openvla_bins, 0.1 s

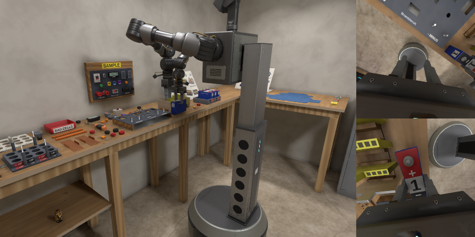R 6 -126 1635, 1 95 30, 81 17 -56, 40. L -65 -142 1406, 1 95 30, 32 -29 90, 46. Base. Camera 1321, 0 -95 -30

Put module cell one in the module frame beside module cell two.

131 106 125 128 123 126 0 128 128 128 128 128 128 106 128 128 128
